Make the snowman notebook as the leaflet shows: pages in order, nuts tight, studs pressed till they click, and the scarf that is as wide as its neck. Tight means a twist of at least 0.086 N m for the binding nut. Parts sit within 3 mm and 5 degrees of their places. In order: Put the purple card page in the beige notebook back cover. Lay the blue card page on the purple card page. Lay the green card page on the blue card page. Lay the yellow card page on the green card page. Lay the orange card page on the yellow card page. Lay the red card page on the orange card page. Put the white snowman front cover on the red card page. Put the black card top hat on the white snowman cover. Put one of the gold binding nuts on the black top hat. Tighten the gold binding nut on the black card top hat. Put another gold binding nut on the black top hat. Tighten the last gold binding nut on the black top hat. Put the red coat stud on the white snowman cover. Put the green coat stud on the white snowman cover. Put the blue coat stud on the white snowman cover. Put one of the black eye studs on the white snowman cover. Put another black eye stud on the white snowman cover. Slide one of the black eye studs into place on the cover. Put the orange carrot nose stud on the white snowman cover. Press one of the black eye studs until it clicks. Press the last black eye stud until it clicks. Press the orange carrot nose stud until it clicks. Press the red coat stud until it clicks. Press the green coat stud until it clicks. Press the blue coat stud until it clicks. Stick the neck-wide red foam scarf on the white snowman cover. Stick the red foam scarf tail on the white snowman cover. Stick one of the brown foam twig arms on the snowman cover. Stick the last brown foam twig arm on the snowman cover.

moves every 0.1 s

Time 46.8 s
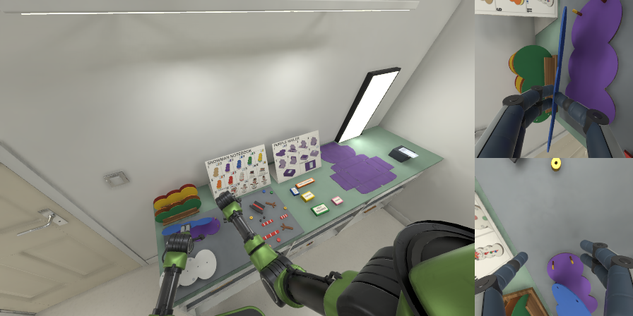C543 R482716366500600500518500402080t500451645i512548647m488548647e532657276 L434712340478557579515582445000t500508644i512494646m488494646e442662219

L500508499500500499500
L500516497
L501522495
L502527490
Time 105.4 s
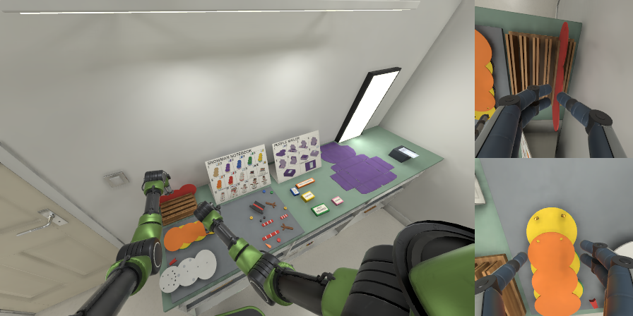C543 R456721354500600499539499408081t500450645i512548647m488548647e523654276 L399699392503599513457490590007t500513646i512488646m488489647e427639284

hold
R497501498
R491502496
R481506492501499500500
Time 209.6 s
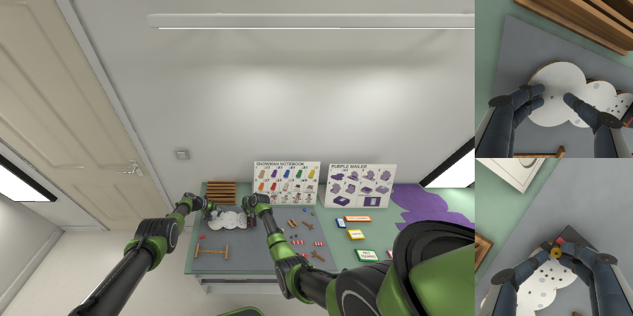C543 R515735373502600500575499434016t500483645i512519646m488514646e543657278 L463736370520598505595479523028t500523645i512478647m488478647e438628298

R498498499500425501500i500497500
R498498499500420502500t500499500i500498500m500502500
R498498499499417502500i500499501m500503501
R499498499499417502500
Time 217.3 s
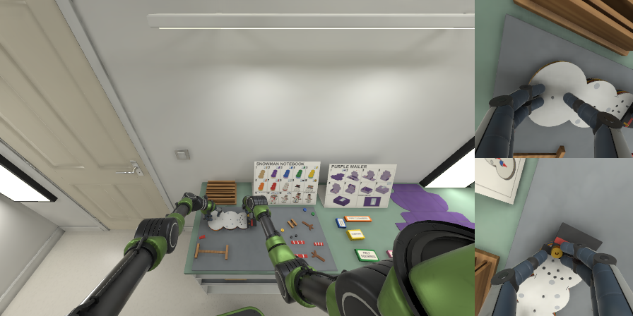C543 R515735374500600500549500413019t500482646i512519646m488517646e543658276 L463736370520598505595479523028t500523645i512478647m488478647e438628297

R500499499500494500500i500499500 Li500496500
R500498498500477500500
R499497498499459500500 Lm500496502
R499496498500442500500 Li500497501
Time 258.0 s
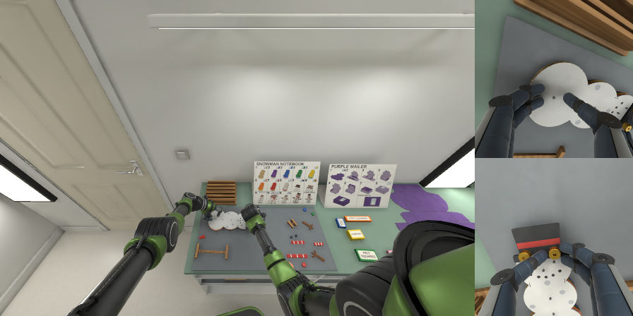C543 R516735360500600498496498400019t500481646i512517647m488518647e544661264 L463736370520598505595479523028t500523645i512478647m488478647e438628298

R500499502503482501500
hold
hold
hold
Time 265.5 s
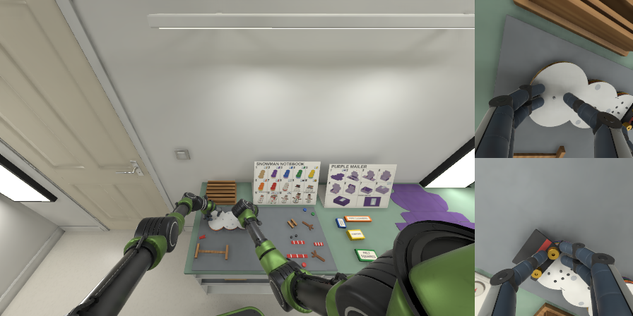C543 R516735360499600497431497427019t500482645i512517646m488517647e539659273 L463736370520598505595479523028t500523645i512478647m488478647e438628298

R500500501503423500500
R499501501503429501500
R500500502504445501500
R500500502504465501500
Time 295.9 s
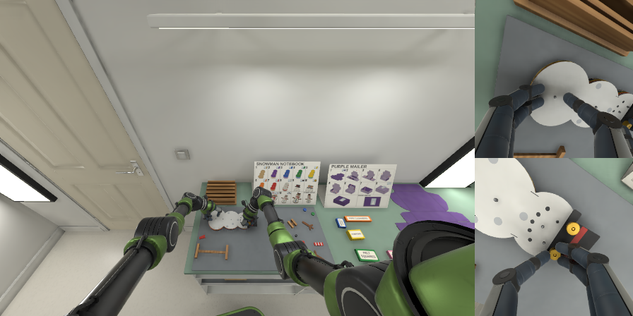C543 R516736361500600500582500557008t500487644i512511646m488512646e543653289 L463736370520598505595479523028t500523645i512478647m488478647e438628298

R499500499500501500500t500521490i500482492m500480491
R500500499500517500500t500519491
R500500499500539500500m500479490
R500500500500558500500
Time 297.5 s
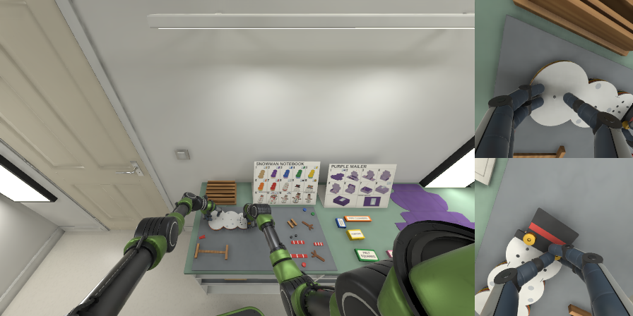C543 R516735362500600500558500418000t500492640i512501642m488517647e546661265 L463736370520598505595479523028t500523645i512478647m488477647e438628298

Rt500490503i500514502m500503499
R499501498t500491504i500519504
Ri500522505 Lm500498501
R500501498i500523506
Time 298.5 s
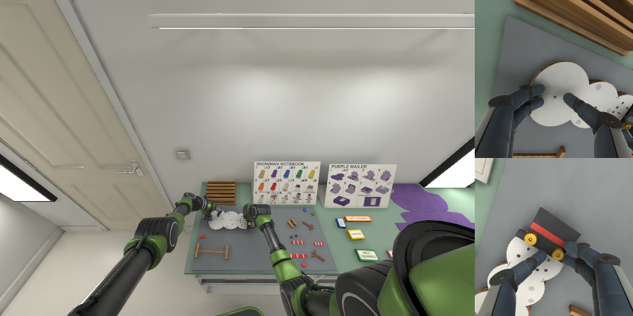C543 R516736361500600500558500418024t500481646i512524647m488520646e546661264 L463736370520598505595479523028t500523645i512478646m488478646e438628298

R500499499t500499500m500499500 L501498497e501515487
R500497500i500494500 L501492497
R500495500i500496500 L500486496
R504489497i500499500 L500480496i500501500
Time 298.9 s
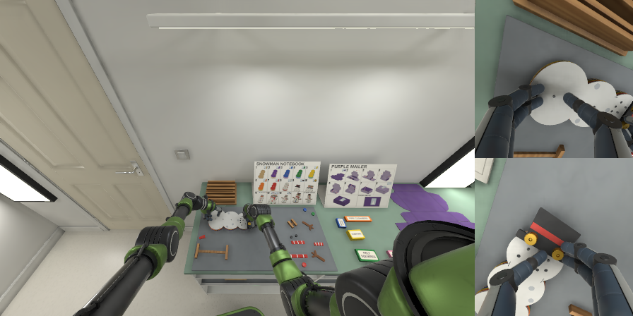C543 R516735361500600500558500418022t500480645i512519647m488520647e546661264 L463735370520598505595479523029t500523645i512477647m488476648e439635291

R509482492500498500500t500499500i500501500m500500501 L499475496m500501499
R522480481500495500500t500497500i500504500m500503500 L500477497m500502499
R537482470500490500500m500503500
R552488459500487500500 Lm500501499
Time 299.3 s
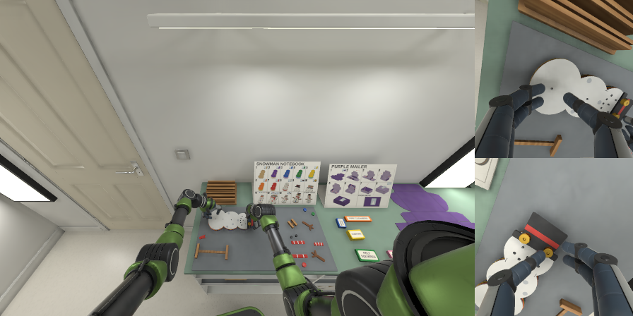C543 R520731358500600500560500420025t500479645i512520647m488521647e548662258 L463729369520598505595479523028t500523645i512478647m488477647e439642283

R562494452500484500500m500501500
R566497447500483500500
R568499446500482500500
R568499445500481500500
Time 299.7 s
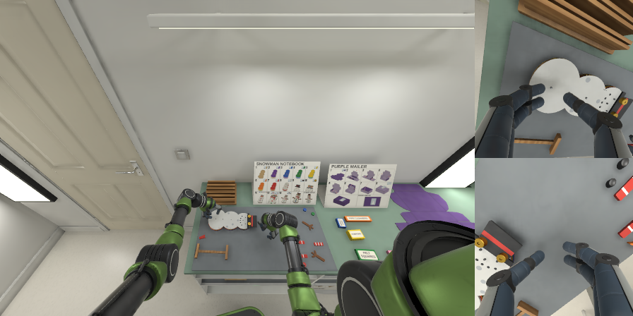C543 R541729342500600501574501432028t500477645i512522647m488522647e549662244 L463728369520598505595479523028t500523645i512478647m488478646e439642283

R568500445500481500500
R568500445500481500500
R568500445499482499500
R567504447499482499500
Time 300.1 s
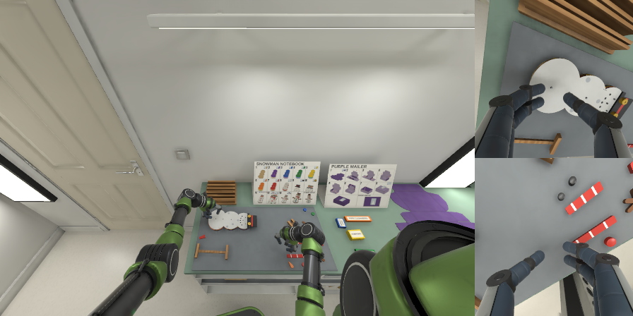C543 R562729326499600501586501449028t500477645i512522647m488522647e544661237 L463728370521598505595479523028t500523645i512478647m488478646e439642283

R565510449499483499500
R554515456499486500500
R541517466499489500500
R526514478
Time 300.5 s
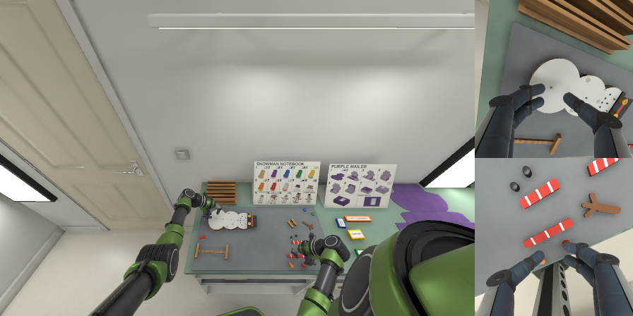C543 R580732312499600501593502463028t500477645i512522647m488522647e541661240 L463728370520598505595479523028t500523645i512478647m488478646e439642283

hold
hold
hold
hold
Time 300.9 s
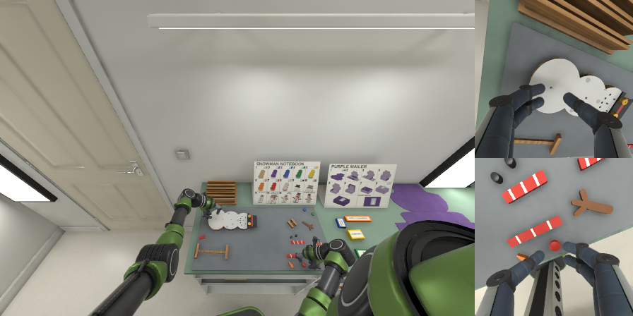C543 R584735309499600500594501466028t500477645i512522647m488522647e542662241 L463728370520598505595479523028t500523645i512478647m488478646e439642283

hold
hold
hold
L499499499
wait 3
R500504499
R500509500500499499500
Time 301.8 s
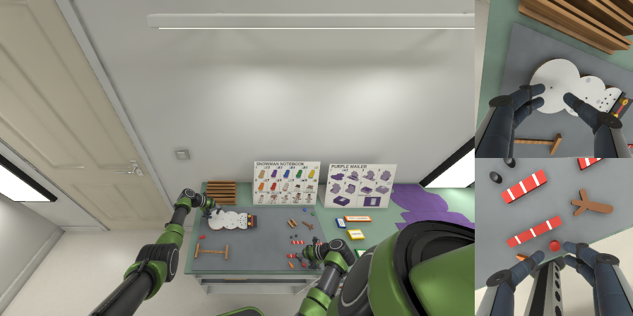C543 R584735309499600500594501466028t500477645i512522647m488522647e542662241 L463728370520598505595479523028t500523645i512478647m488478646e439642283

R500515500
R499518500
R500516499
R500512499
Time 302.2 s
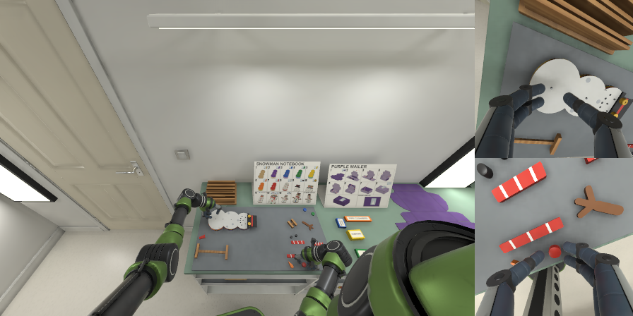C543 R584740309500600500594500467028t500477645i512522647m488522647e543662242 L463728370520598505595479523028t500523645i512478647m488478646e439642283

R500507499
hold
hold
Rt500504500i500496500m500496500
Rt500505500i500495500m500495500
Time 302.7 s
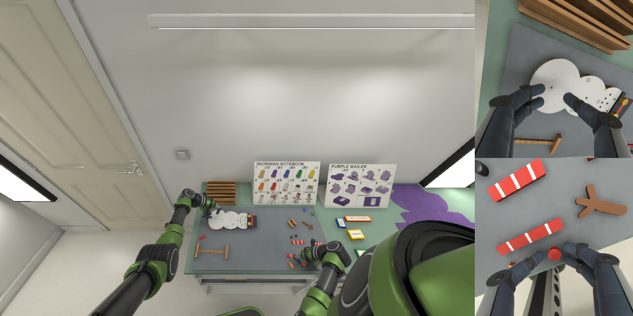C543 R584742309500600500594500467027t500478645i512522647m488522647e543662243 L463728370520598505595479523028t500523645i512478647m488478646e439642283

Rm500495500
Rt500505500i500495500m500495500
Rt500505500i500495500m500495500
Rt500505500i500495500m500495500
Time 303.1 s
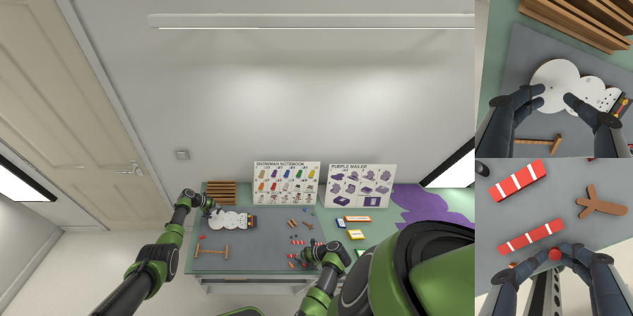C543 R584742309500600500594500467016t500483645i512516647m488516647e543662242 L463728370520598505595479523028t500523645i512478647m488478646e439642283

Rt500505500i500495500m500495500
Rt500500499i500495500m500500499
Rt500503499i500498499m500497499
Rt500504498
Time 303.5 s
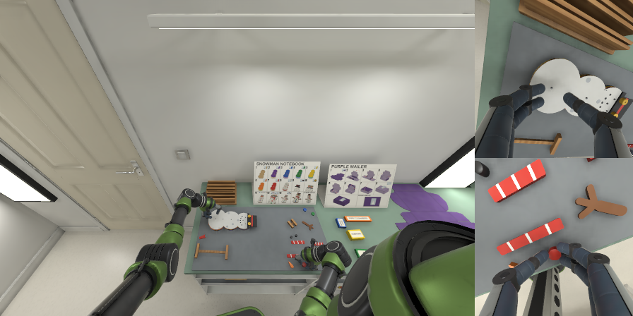C543 R584741309500600500594500466013t500483646i512513647m488515647e543662243 L463728370520598505595479523028t500523645i512478647m488478646e439642283

hold
hold
R499497499i500498499m500497499
R498493499
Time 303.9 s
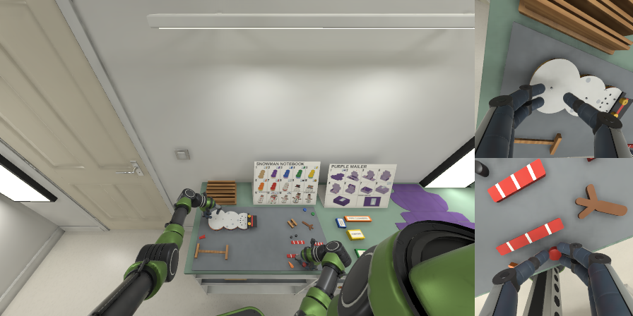C543 R584741309500600500594500467013t500484645i512513647m488515647e543662242 L463728370520598505595479523028t500523645i512478647m488478646e439642283

R493482503500498500500
R485472508501496500500
R469466517500491500500
R454467525500487500500
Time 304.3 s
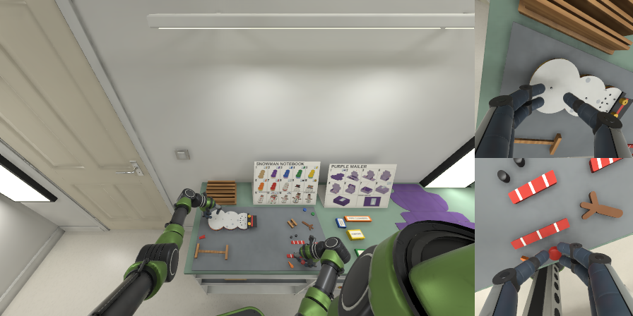C543 R580735312501600500595500470013t500484645i512513646m488515647e542662240 L463728370520598505595479523028t500523645i512478647m488478646e439642283

R441475534500483500500
R432485539500480500500
R427493542500479501500
R425497543500478501500
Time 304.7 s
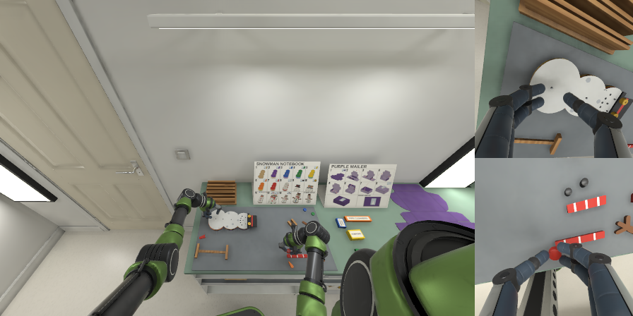C543 R561729323502600500599498489013t500484645i512513646m488515647e546662241 L463728370520598505595479523028t500523645i512478647m488478646e439642283

R424499544501478501500
R424499544501477501500
R423499544501478501500
R423499544500478501500
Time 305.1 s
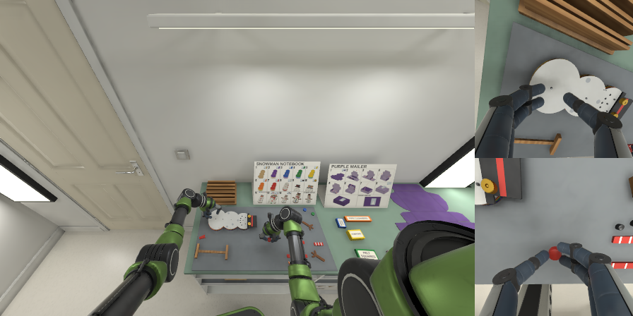C543 R538729337502600500599498513013t500484645i512513646m488515647e550662253 L463728370520598505595479523028t500523645i512478647m488478646e439642283

R423499545500478501500
R424499545500478501500
R424499545500477501500
R424501544500478501500
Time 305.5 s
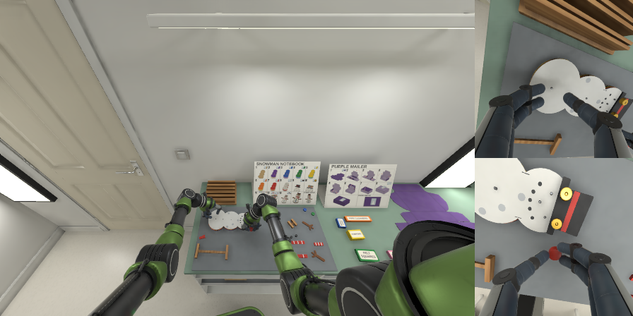C543 R514729351501600500593499536013t500484645i512513646m488515647e545659272 L463728369520598505595479523028t500523645i512478647m488478646e439642283

R428504542500479501500
R434509538500481501500
R448510529501485501500
R463509520501489501500
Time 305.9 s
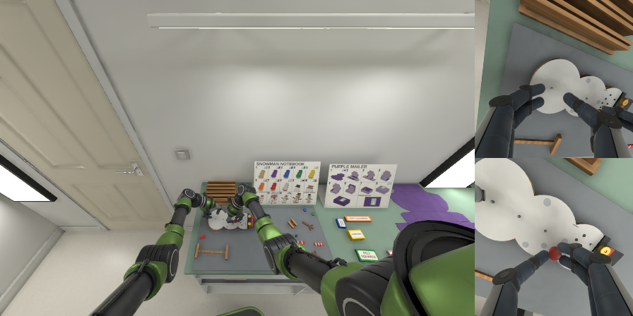C543 R494731363501600500584499555013t500484645i512513646m488515647e534649294 L463728369520598505595479523028t500523645i512478647m488478646e439642282

R480506510
R491502504
hold
hold
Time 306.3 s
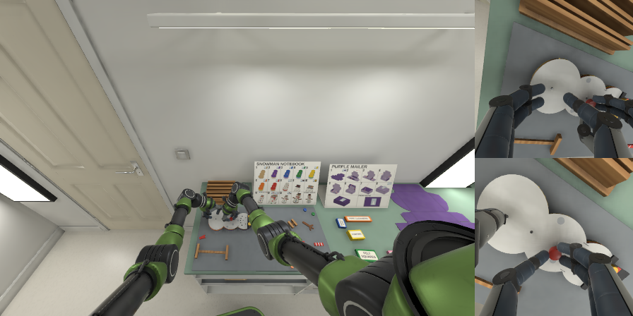C543 R488733366501600500581499559013t500484645i512513646m488515647e530644301 L463728369520598505595479523028t500523645i512478647m488478646e439643282

R500499499
hold
hold
R500500499
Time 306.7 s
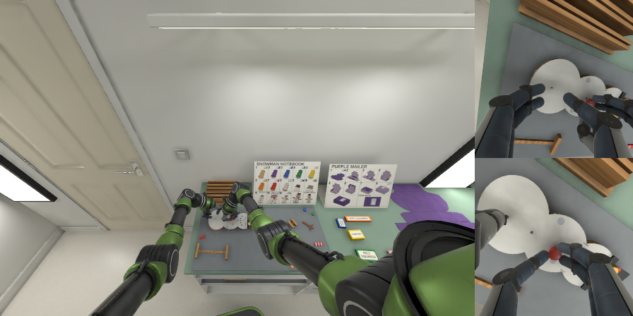C543 R488733366501600501581499559013t500484645i512513646m488515647e530644301 L463728369520598505595479523028t500523645i512478647m488478646e439642282

R501501499
R501502500500500501500
R501504501
R501505501
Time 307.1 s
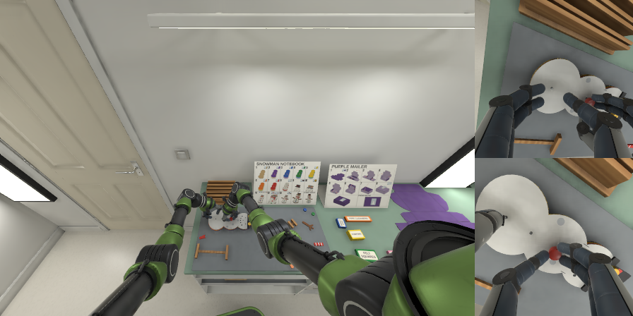C543 R488734367500600500581500559013t500484645i512513646m488515647e530643302 L463728369520598505595479523028t500523645i512478647m488478646e439643282

R500505501
R500505500
Rt500503499
Rt500501500i500499500m500499500
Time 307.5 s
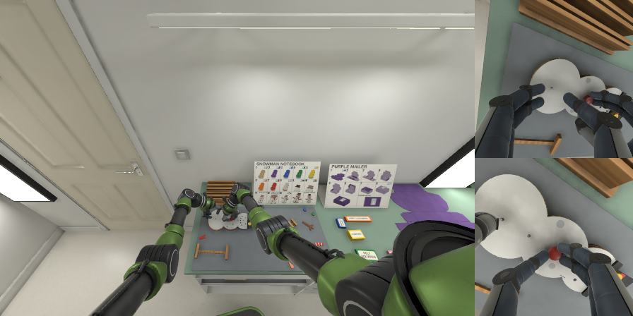C543 R488736367500600500581500559012t500484645i512513646m488515647e529641304 L463728369520598505595479523028t500523645i512478647m488478646e439643282

Rt500499500i500501500m500501500
R501499499t500497500i500503500m500502500
Rt500496500i500504500m500504500
Ri500504500
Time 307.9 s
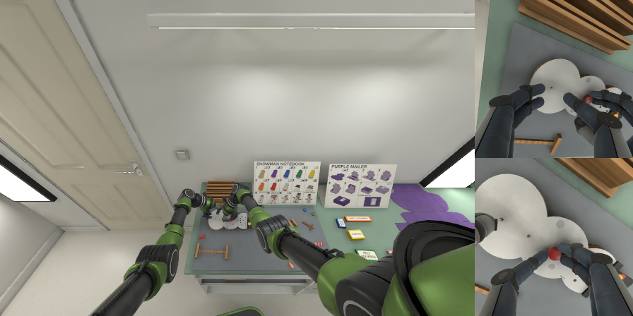C543 R488736367500600500581500559017t500482645i512515646m488517647e529641304 L463728369520598505595479523028t500523645i512478647m488478646e439643282

R500499498i500503500
Ri500502500
hold
Ri500501500
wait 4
R501498498
hold
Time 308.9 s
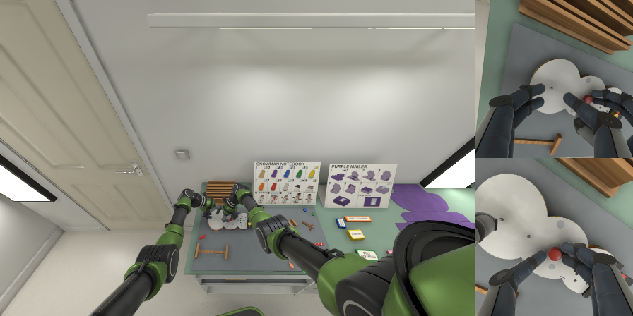C543 R488736367500600500581500559022t500480645i512519646m488519647e529641304 L463728369520598505595479523028t500523645i512478647m488478646e439643282

hold
hold
hold
R500496498 L490498502499498503500
R502492499499501500500 L478497506498496506500
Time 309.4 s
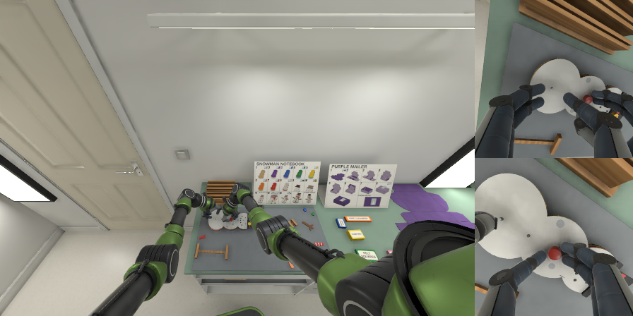C543 R488736367500600500581500559022t500480645i512519646m488519647e529642304 L463728369520598505595479523028t500523645i512478647m488478646e439642282

R511485500499505500500 L460495512497492511500
R524480501500511500500t500497500i500503500m500503499 L447495515496489514500
R545480502500521500500 L446494516496489515500
R563482503500530500500 L454494513496490513500
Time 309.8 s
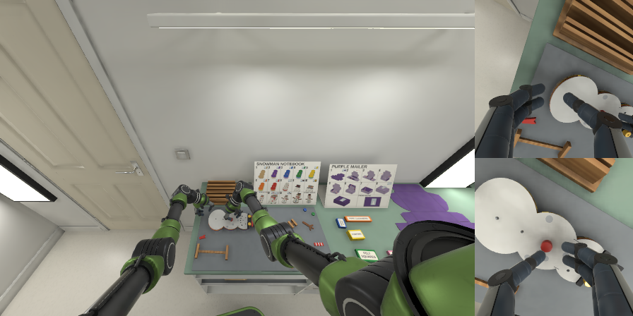C543 R494731368500600500586500551026t500478645i512521646m488521646e534646298 L449727374507600502594492533028t500523645i512478647m488478646e436639286

R578488504500537500500m500501500 L471495508
R585494505500541500500
R588498506500542500500
R588499506500543500500
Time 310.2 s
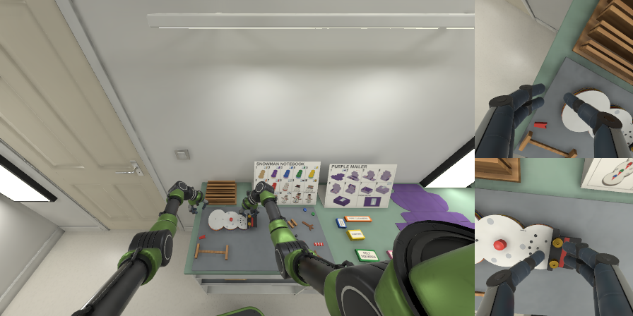C543 R519729370499600500599501513028t500477645i512522646m488522646e546654288 L441726376500600500592500538028t500523645i512478647m488478646e434635290

R588499506500543500500
R588500506500543499500
R588500507500543499500
R588500507500543499500
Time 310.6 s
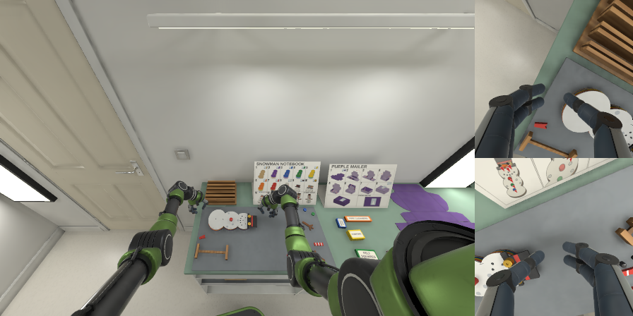C543 R546729372499600500594501467028t500477645i512522646m488522646e554656282 L441726376500600500592500538028t500523645i512478647m488478646e434635290

R588499507500543499500 L500499498
R588499507500543499500
R588500507500543499500
R588500507500543499500
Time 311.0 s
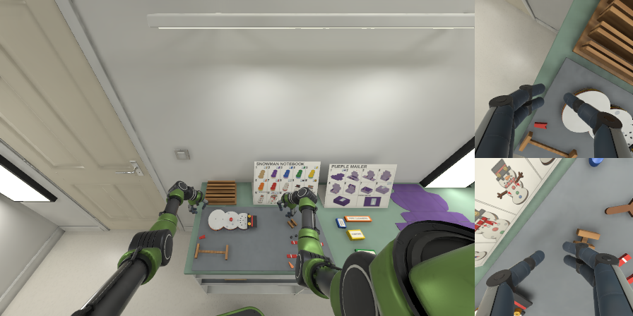C543 R573729375498600500569501428028t500477645i512522646m488522646e560656281 L441726376500600500592500538028t500523645i512478647m488478646e434635290

R589500507500543499500
R588501507500542499500
R585506507500541498500
R579512506500538498500
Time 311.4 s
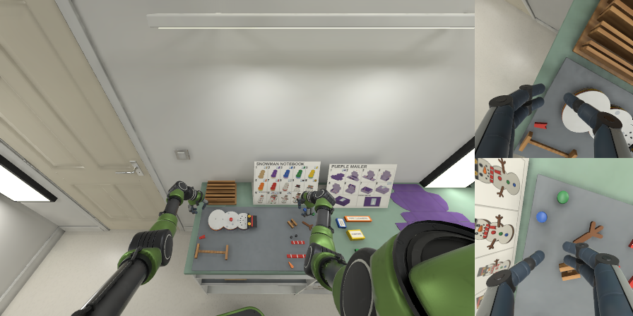C543 R601730377498600500531500405028t500477645i512522646m488522646e569653286 L441726376500600500592500538028t500523645i512478647m488478646e434635290

R563515504500531498500
R545514503500522499500
R526509501500513499500
hold
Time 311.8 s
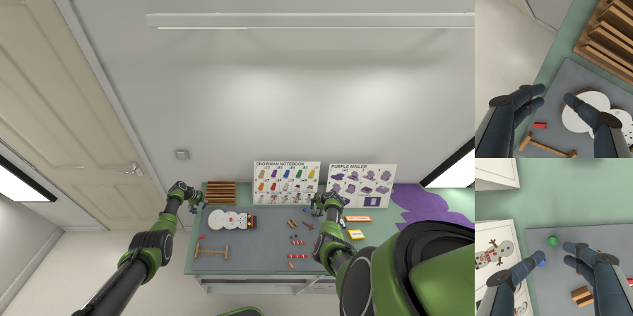C543 R618734379498600500503500400028t500477645i512522646m488522646e576647292 L440726376500600500592500538028t500523645i512478647m488478646e433635290

hold
R500499499
hold
hold
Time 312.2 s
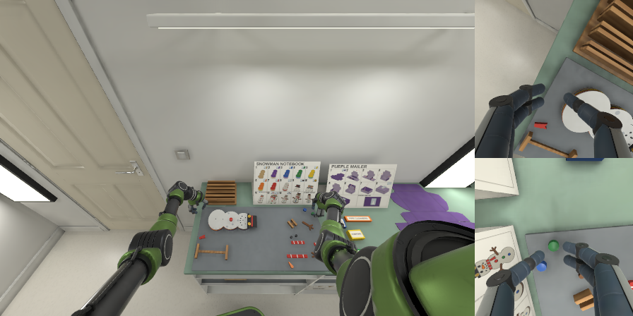C543 R619735379499600500500500400028t500477645i512522646m488522646e577647293 L440726376500600500592500538028t500523645i512478647m488478646e434635290

R500504500
R500508501501500499500
R500514501
R499516500
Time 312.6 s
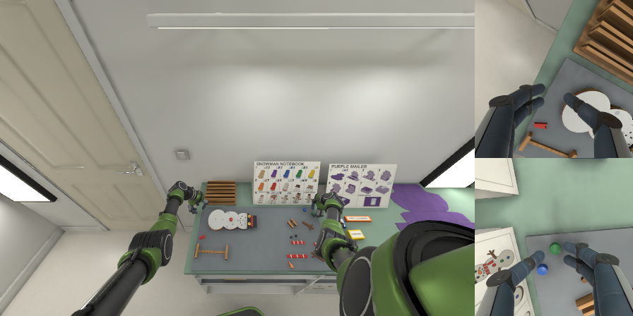C543 R619738379500600500500500400028t500477645i512522646m488522646e578645294 L440726376500600500592500538028t500523645i512478647m488478646e433635290

R499515499
R499511499
hold
hold
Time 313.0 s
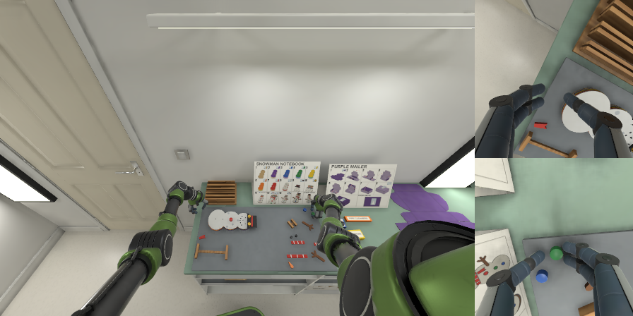C543 R619741380500600501500501400027t500477645i512522646m488522646e580643297 L441726376500600500592500538028t500523645i512478647m488478646e434635290

hold
Rt500504500i500496500m500496500
hold
Rt500505500i500496500m500496500
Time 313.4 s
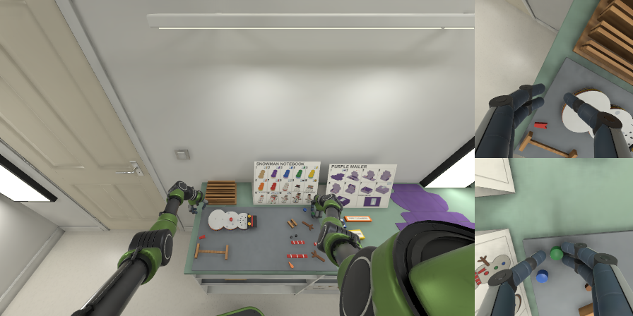C543 R619741380500600501500501400022t500480645i512519646m488519646e580642298 L441726376500600500592500538028t500523645i512478647m488478646e434635290

Rt500505500i500496500m500496500
Ri500496500m500496500
Rt500505500i500496500m500496500
Rt500505500i500496500m500496500
